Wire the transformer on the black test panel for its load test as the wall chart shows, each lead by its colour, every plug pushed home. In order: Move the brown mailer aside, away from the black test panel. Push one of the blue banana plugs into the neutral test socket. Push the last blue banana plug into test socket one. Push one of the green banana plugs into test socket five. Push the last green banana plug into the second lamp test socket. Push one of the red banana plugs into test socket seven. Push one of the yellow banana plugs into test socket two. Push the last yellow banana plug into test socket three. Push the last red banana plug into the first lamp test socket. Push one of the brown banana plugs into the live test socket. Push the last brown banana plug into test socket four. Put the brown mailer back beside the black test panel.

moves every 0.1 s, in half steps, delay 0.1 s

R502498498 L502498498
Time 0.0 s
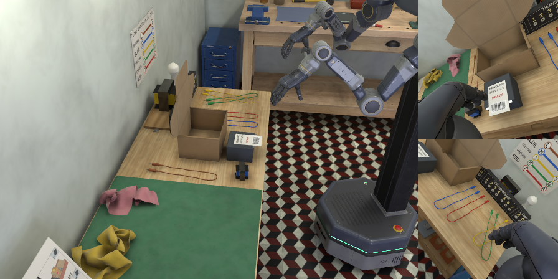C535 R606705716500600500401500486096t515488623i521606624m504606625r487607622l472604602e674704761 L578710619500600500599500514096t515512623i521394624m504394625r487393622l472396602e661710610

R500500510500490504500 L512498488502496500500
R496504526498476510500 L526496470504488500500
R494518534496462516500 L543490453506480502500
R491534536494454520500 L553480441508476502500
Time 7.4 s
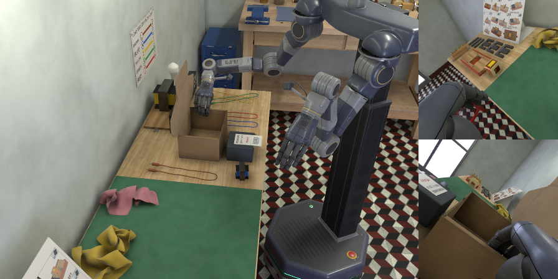C535 R496749658492590457484456411031t515524624i521569625m504570625r488570622l472573610e576708699 L558695507482598511552500586096t515512623i521394624m504394625r487393622l472396602e600714550

Rt500503500i500495500m500495500r500495500l500496500
Rt499503500i500495500m500495500r500495500l500495500
Rt499503500i500495500m500495500r500495500l500495500
Rt500504500i500495500m500495500r500495500l500499500
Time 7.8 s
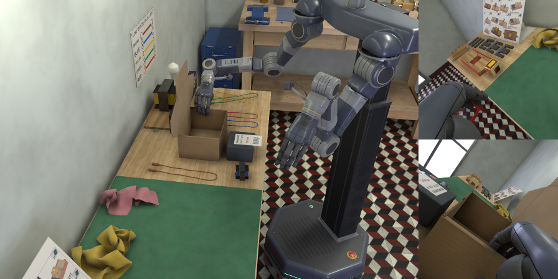C535 R496748658492590457484456411020t515528624i521562626m504563625r488563622l472567610e576708699 L558695507482598511552500586096t515512623i521394624m504394625r487393622l472396602e600714550

Rt500504500i500494500m500495500r500495500
Rt500504500i500494500m500495500r500494500
Rt500504500i500498500m500495500r500494500
Rt500504500i500500499m500495500r500494500
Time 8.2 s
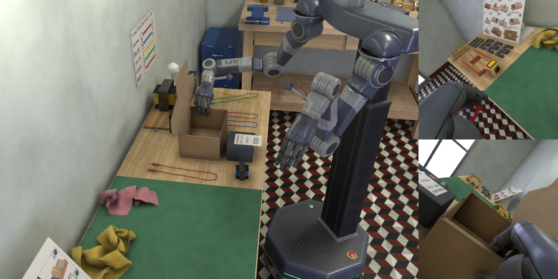C535 R496748658492590457484456411011t515531624i521557626m504558625r488558622l472568610e576708699 L558695507482598511552500586096t515512623i521394624m504394625r487393622l472396602e600714550

Rt500499500m500495500r500500499
Rt500504499i500496499m500499499r500497499l500499500
Rt501511497i500493499m500498498r500496498
Rt502518494i499490497m500497497r500497499l500498499
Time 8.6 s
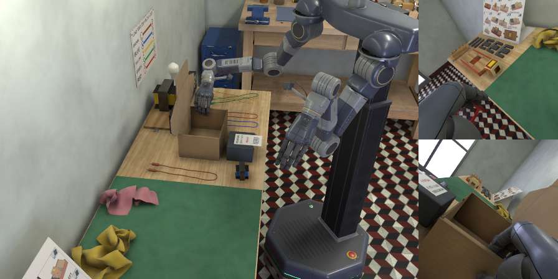C535 R496748658492590457484456411009t515532624i521556625m504556626r487556622l472567610e576708699 L558695507482598511552500586096t515512623i521394624m504394625r487393622l472396602e600714550

Rt502518494m500496498r501496499
R502496498i499490496m500496498
R502484498
R502468500
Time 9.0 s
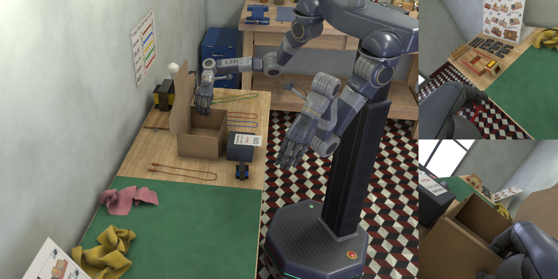C535 R496748658492590457484457411007t515533624i520555625m504555625r488555622l472566609e576708699 L558695507482598511552500586096t515512623i521394624m504394625r487393622l472396602e600714550

R502450500
R502436500
R502426500e498486518
R504422498e496482520
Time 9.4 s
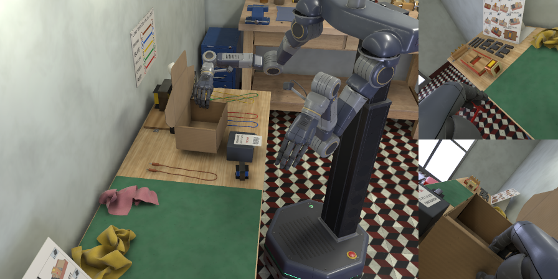C535 R496735658492590458484457411007t516533624i521555625m504555625r488555622l472566609e576706702 L558695507482598511552500586096t515512623i521394624m504394625r487393622l472396602e600714550

R504424498
R502434498
R502446500t500517495
R502460498
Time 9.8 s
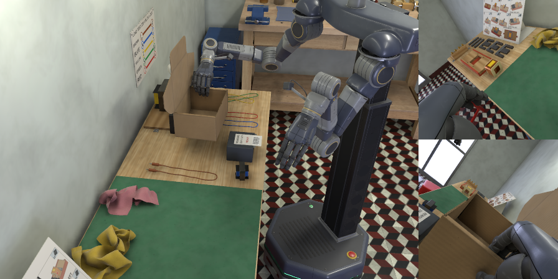C535 R496722658492590458484457411007t516533624i521555625m504555625r488554622l472566609e575704704 L558695507482598511552500586096t515512623i521394624m504394625r487393622l472396602e600714550

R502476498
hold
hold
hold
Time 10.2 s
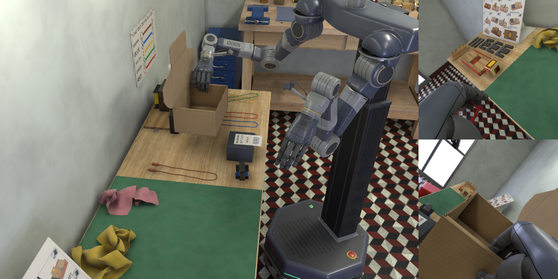C535 R496718658492590457484457411007t515533624i521555625m504555625r488555622l472566609e574702705 L558695507482598511552500586096t515512623i521394624m504394625r487393622l472396602e600714550

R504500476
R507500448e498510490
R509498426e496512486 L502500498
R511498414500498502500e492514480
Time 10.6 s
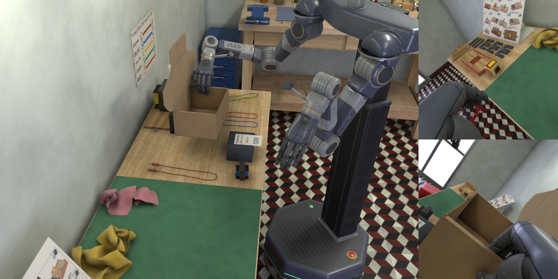C535 R497718648493590457484457411002t515537624i520553624m504554624r488554622l472566609e574704703 L558695507482598511552500586096t515512623i521394624m504394625r487393622l472396602e600714550

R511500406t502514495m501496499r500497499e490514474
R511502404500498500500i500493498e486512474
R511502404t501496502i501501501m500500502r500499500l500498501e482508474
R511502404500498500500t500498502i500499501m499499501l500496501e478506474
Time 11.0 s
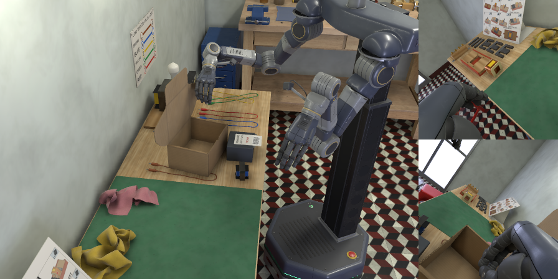C535 R499719630493590458486457411000t515542622i521551624m505551624r488551621l472566609e572706699 L558695507482598511552500586096t515512623i521394624m504394625r487393622l472396602e600714550

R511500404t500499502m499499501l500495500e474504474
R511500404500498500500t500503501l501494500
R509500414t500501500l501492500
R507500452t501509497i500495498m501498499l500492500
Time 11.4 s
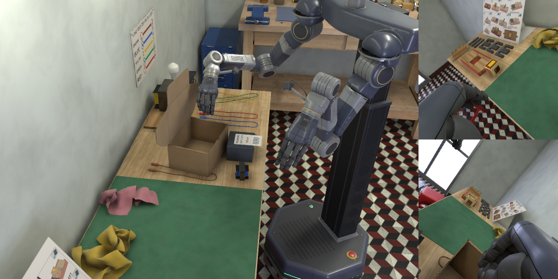C535 R501719609494591458487458410000t515540625i521552626m504550625r488551621l472560609e567707693 L558695507482598511552500586096t515512623i521394624m504394625r487393622l472396602e600714550

Rt502515494i499491497m501496498
R502498502
Rt501504499i500496499m500499500
Rt501502500i500497499
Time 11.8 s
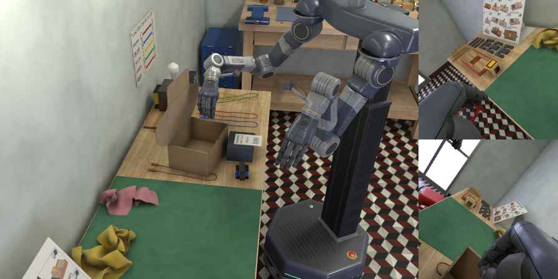C535 R501719605494590458487457410000t514543624i520551626m504549625r488551621l472553609e565707691 L558695507482598511552500586096t515512623i521394624m504394625r487393622l472396602e600714550

Rt501502499
R502502508500502500500t501501499i500499499m500501500r499501501l500502500
R500508528500508500500t500493500i501508501m500510501r499509501l499508501
R497512546500512500500t500483500i501517501m500516501r499518501l499517501
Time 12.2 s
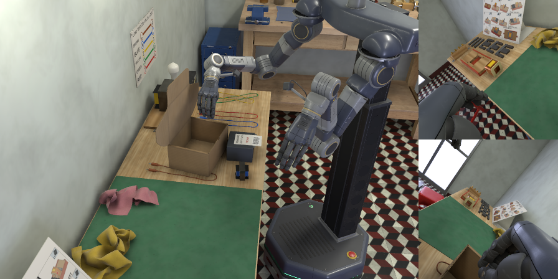C535 R501720608493590458485457411000t515540624i521553626m504552625r487553622l472555609e568709692 L558695507482598512552500586096t515512623i521394624m504394625r487393622l472396602e600714550

R495514554500512500500t500480500i500519500m500518500r500520500l500516500
R493516558500514502500t500485500i499515499m500515499l501514499
R493518558500514500500l501509499
R495518556500514500500m500505500e532510506
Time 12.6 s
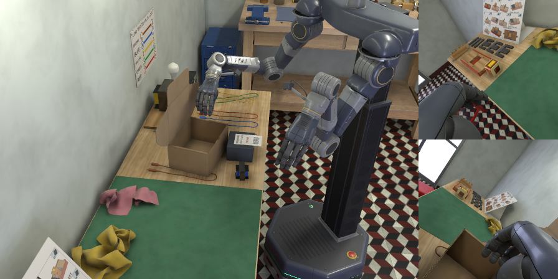C535 R499723619489590458477457413034t515522624i521571626m504570625r487572622l472572609e574711692 L558695507482598511552500586096t515512623i521394624m504394625r487393622l472396602e600714550

R495520556500514500500i500501500e532508504
R495526550500512500500e530510498
R499538540500508500500e526510494
R502548528500504500500
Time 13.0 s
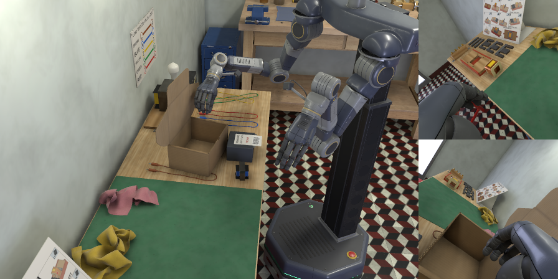C535 R497729630485590459468456416038t515520624i521573625m504573625r487573622l472576609e581714693 L558695507482598511552500586096t515512623i521394624m504394625r487393622l472396602e600714550

R502556512
R502558502
R502556498
R504548500
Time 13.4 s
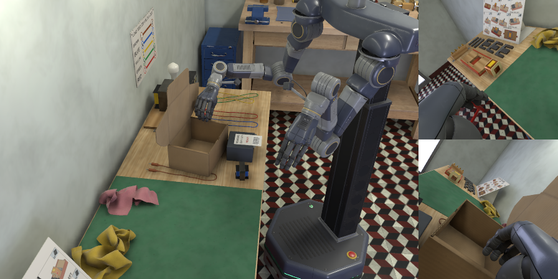C535 R497741633485590459467456416038t515520624i521573625m504573625r487573622l472576609e585716690 L558695507482598511552500586096t515512623i521394624m504394625r487393622l472396602e600714550

R504536500
R502522500
R502510500
hold
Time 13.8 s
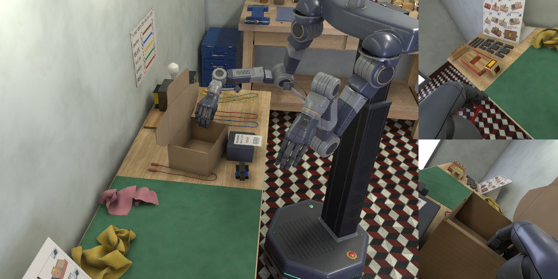C535 R498749633485590459468456416038t515520624i521573625m504573625r487573622l472576609e586717687 L558695507482598511552500586096t515512623i521394624m504394625r487393622l472396602e600714550

hold
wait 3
R500496500
hold
hold
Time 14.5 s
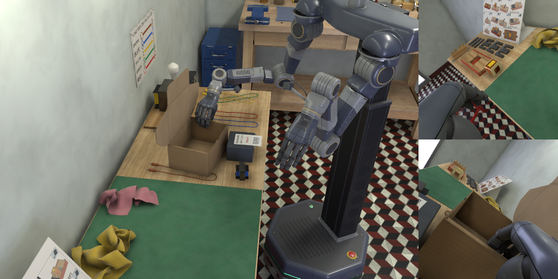C535 R497748633485590459468457416038t515520624i521573625m504573625r487573622l472576609e586717687 L558695507482598511552500586096t515512623i521394624m504394625r487393622l472396602e600714550

hold
Rt500505500i500495500m500495500r500494500l500495500
hold
Ri500495500m500495500r500494500l500495500
Rt500504500i500495500m500495500r500494499l501495500
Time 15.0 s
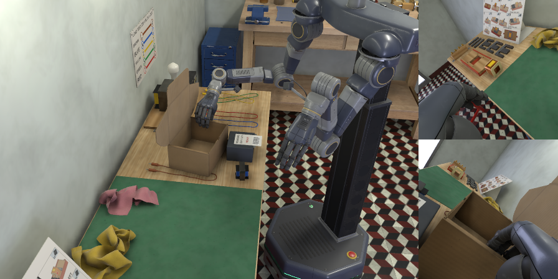C535 R497748633485590459468457416030t515524624i521569625m504569625r487568622l472572609e586717687 L558695507482598511552500586096t515512623i521394624m504394625r487393622l472396602e600714550

Ri500495500m500495500r500494500l501495500
Rt500503500i500495500m500495500r500494500l500495500
Rt500504500i500495500m500495500r500495500l500495500
Rt500504500i500495500m500495500r500494500l500501500
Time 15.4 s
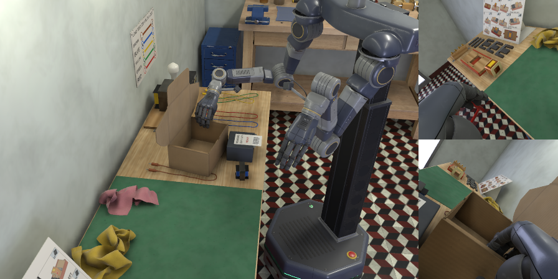C535 R497748633485590459468457416020t515528624i521562626m504563625r487561622l472566609e586717687 L558695507482598511552500586096t515512623i521394624m504394625r487393622l472396602e600714550

Rt500504500i500494500m500495500r500494500
Rt500504500i500494500m500495500r500499500
Rt500504500i500494500m500495500
Rt500504500m500495500
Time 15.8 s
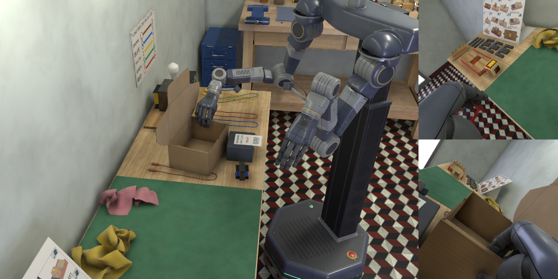C535 R497748633485590459468457416010t515532624i521557626m504557625r487558622l472568609e586717687 L558695507482598511552500586096t515512623i521394624m504394625r487393622l472396602e600714550

Rt500501500i500497499m500499500r501498499
Rt501508498i500494498m500499499
Rt502515495i499491497m500497498l500499500
Rt502520493i499489496m500495497r500498499
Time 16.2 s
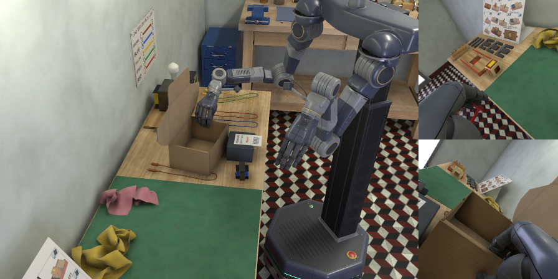C535 R497748633485590460467457416008t515533624i521555626m504556625r488558622l473568609e586717687 L558695507482598511552500586096t515512623i521394624m504394625r487393622l472396602e600714550

R502494500
R500482498i499489496m500495498l500499500
R498466496e494494514
R498452496l500499500e490490518
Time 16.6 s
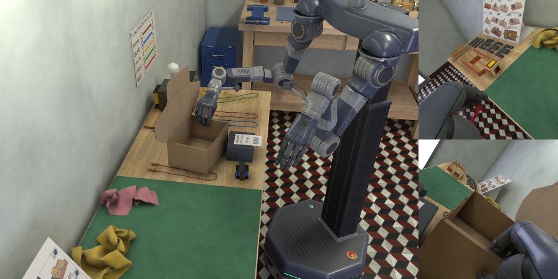C535 R497746633485590460467457416006t515534624i520555626m504555625r488557621l472567609e586717688 L558695507482598511552500586096t515512623i521394624m504394625r487393622l472396602e600714550

R496440496e486488518
R496432494e480486518
R496432494e478484518
R496438494e478484516
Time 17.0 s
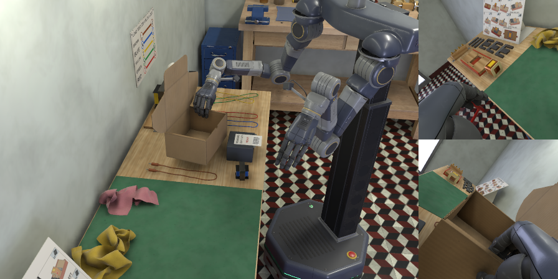C535 R495731632485590460467457416006t515534624i520555626m504555625r488557621l472566609e581714693 L558695507482598511552500586096t515512623i521394624m504394625r487393622l472396602e600714550

R496446494e480486514
R496456496e482488512
R498470496e488492508
R502486498
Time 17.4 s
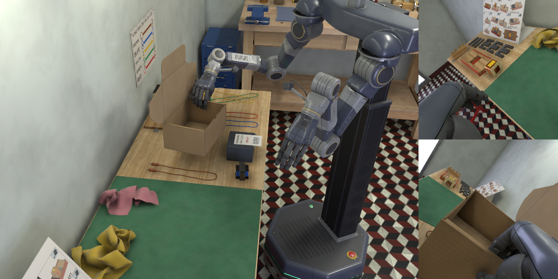C535 R494723631485590460467457416006t515534624i520555626m504555625r488557621l472566609e578711695 L558695507482598511552500586096t515512623i521394624m504394625r487393622l472396602e600714550

hold
hold
hold
hold
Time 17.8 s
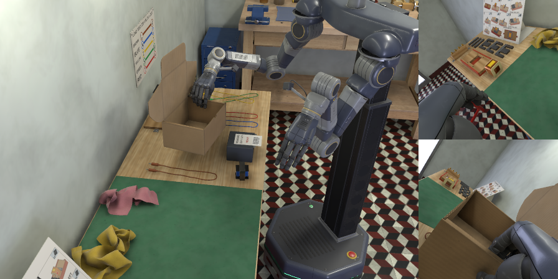C535 R494722630485590460467457416006t515534624i520555626m504555625r488557621l472566609e577711696 L558695507482598511552500586096t515512623i521394624m504394625r487393622l472396602e600714550

R504498482
R509498460
R511500440500498502500
R513500430500496502500
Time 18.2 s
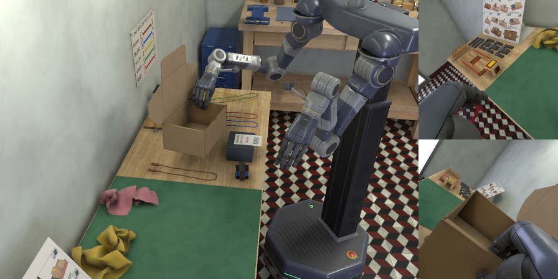C535 R495722625485590460468457416006t515534624i520555626m504555625r488557621l472566609e577711694 L558695507482598511552500586096t515512623i521394624m504394625r487393622l472396602e600714550

R513500424e478498488
R513500422500498500500t501519493i500489496l500499500e474496488
R515500422500496502500
R515500420500496502500
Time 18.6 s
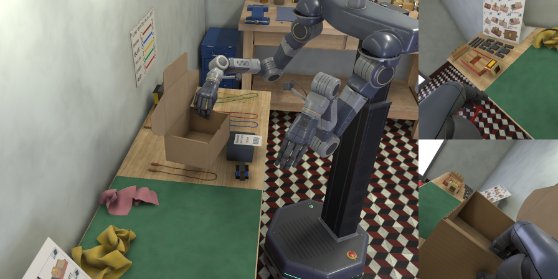C535 R498723606486591460470458414006t515534624i520555626m504555625r488557621l472565609e571711690 L558695507482598511552500586096t515512623i521394624m504394625r487393622l472396602e600714550

R515500420
R513500420500498500500l500499500
R513498420500496500500
R513498422500496502500e460486473
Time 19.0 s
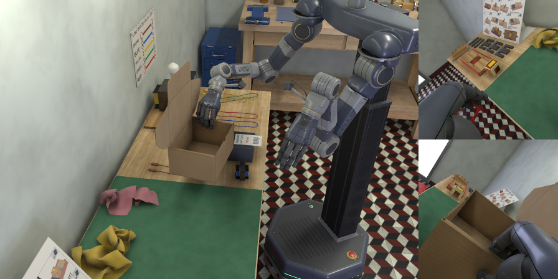C535 R500723590487591461472459413006t515534624i521555626m504555625r488557621l472565609e566711685 L558695507482598511552500586096t515512623i521394624m504394625r487393622l472396602e600714550

R513500422
R513500422500498502500r500499500l500499500
R513498420
R515498420498496500500
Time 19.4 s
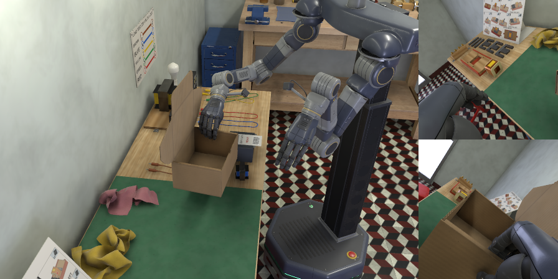C535 R503724570488591462474460412006t515534624i521555626m504555625r487557621l472564609e556707676 L558695507482598511552500586096t515512623i521394624m504394625r487393622l472396602e600714550

R515500422498496500500
R513500424500498502500l501499500
R513502422500498502500e467476450
R513508424500496502500e471476448
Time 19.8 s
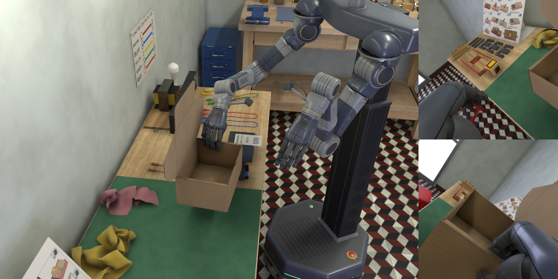C535 R506724553489592462476460411006t515534624i521555626m504555625r487557622l473563609e548703665 L558695507482598511552500586096t515512623i521394624m504394625r487393622l472396602e600714550

R511528436e485490452
R509548452
R506564474498500500500
R504570494
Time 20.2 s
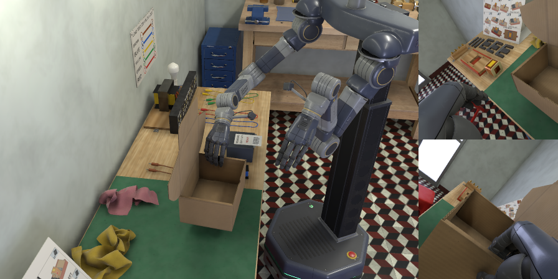C535 R508734541490592462478461411006t515534624i521554626m504555625r487557622l473562609e547703656 L558695507482598511552500586096t515512623i521394624m504394625r487393622l472396602e600714550

R504564504
R502552504
R502538502
R502524502
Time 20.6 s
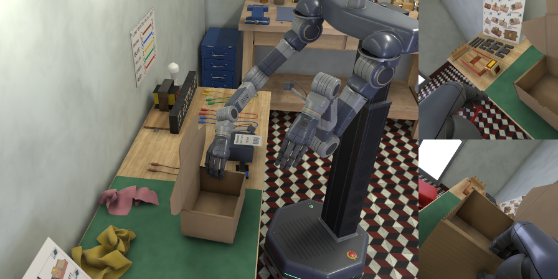C535 R508747541490592462478460411006t515534624i521555626m504555625r487557622l473562609e550705654 L558695507482598511552500586096t515512623i521394624m504394625r487393622l472396602e600714550

R502510502
hold
R504502502
hold
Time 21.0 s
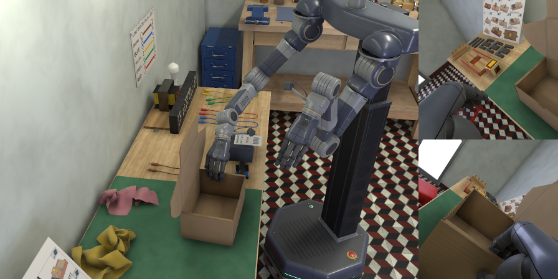C535 R508748541489592462478460411006t515534624i521555626m504555625r487557622l473562609e551706654 L558695507482598511552500586096t515512623i521394624m504394625r487393622l472396602e600714550

Rt500514495i500492497m501496498l500499500
Rt500505499i500497499m500499499r500499500l500499500
Rt500499500i500501500m500501500r500501500l500501500
Rt500498500i500502500m500502500r500502500l500503500
Rt500497500i500503500m500503500r500504500l500504500
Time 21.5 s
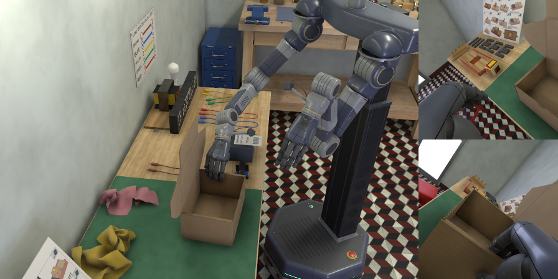C535 R508748541489592461478460411009t515533624i521556626m504556625r487558622l473563609e551706654 L558695507482598512552500586096t515512623i521394624m504394625r487393622l472396602e600714550

Rt500496500i500504500m500504500r500505500l500505500
Rt500489500i499515499m500513500r500510500l500511500
Rt500491500i500513499m500513500r500511500l500509500
Rt500494500l500505500
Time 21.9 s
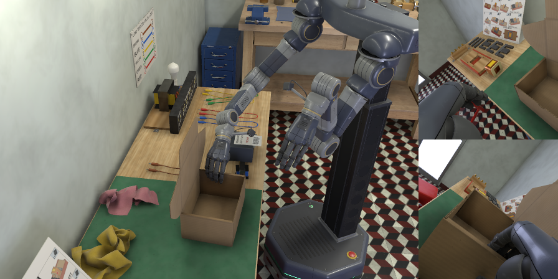C535 R508749541490592461478460411030t514523624i520568625m504568625r487568622l473574609e551706654 L558695507482598512552500586096t515512623i521394624m504394625r487393622l472396602e600714550

hold
R502494502
R502476502
R502454502
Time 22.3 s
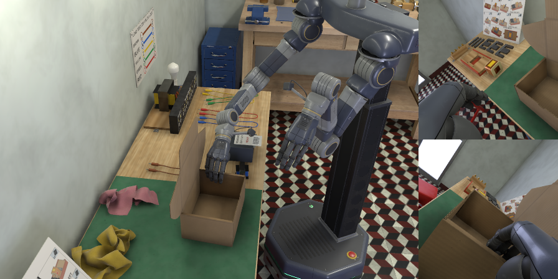C535 R508748542489592461478460411035t514522624i521571625m504572625r487572622l473574609e551706654 L558695507482598512552500586096t515512623i521394624m504394625r487393622l472396602e600714550

R506434504e482484512
R514424508
R528430516
R540446523
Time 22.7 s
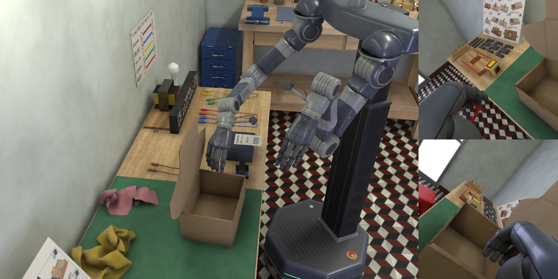C535 R511732543489592461478460411035t514522624i521571625m504572625r487572622l473574609e549704658 L558695507482598512552500586096t515512623i521394624m504394625r487393622l472396602e600714550

R538462521
R530474516
R518486510
hold
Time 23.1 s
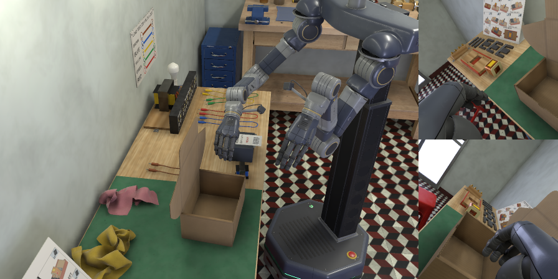C535 R517726547489592461478460411035t514522624i521571625m504572625r487572622l473574609e551706662 L558695507482598512552500586096t515512623i521394624m504394625r487393622l472396602e600714550

hold
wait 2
Ri500502501m500499500
Rt500492501i499510502m501490494r500495498l500498500
Rt500480502i497522502m501476477r501481486l503485495
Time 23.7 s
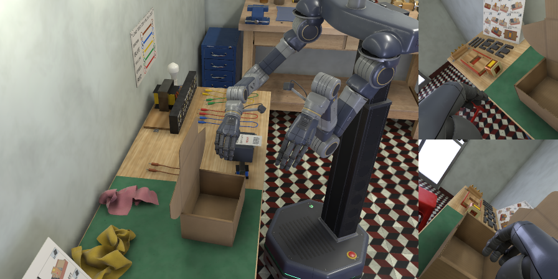C535 R517726547489592461478460411037t514520625i521575626m504569624r487571621l473574609e551706662 L558695507482598511552500586096t515512623i521394624m504394625r487393622l472396602e600714550

Rt500471500i495527499m502475462r502470466l506468480
Rt501474497i496523496m503485462r503474453l506468462
Rm502495473r501489462l502482461
Ri499505498m500500487r501498479l500496474
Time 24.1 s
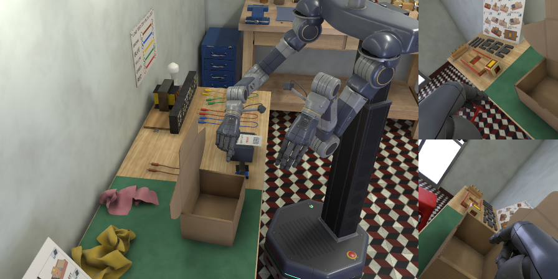C535 R517726547489592461478460411066t515492624i516602625m506545584r490539580l478539580e551706662 L558695507482598512552500586096t515512623i521394624m504394625r487393622l472396602e600714550

Rm500499494l501500489
Rt500499500l501500498
Rr500500498l501500498
R504498506t500510502i500496501l500501496
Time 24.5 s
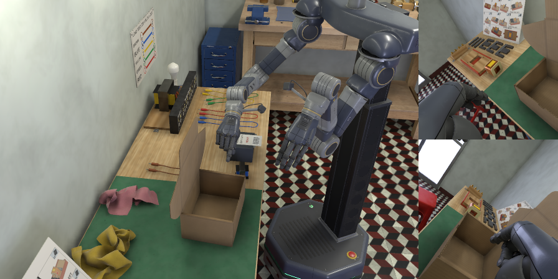C535 R517726547489592461478460411071t515487623i516602625m506544575r490540567l479538563e551706662 L558695507482598512552500586096t515512623i521394624m504394625r487393622l472396602e600714550

R506498526t500516501i499488500r500501499
R505500552t500514501l500500498
R507502578t500509496
R505502594t500509491i500492488e543518563
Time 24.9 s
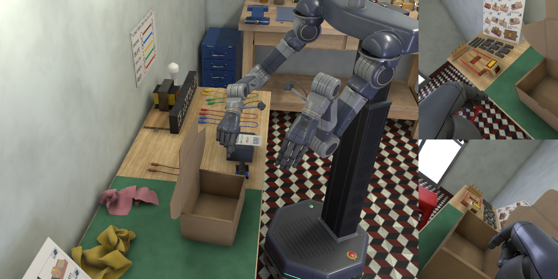C535 R518726557489592461478460411048t515504624i515590625m506543575r490540566l479539560e557710669 L558695507482598512552500586096t515512623i521394624m504394625r487393622l472396602e600714550

R501508600t500512483i501488482
R495514600502502498500t501509486i502490484
R493516578504518496500t501511490i502491492
R491514556504536492500t501510497i501490499
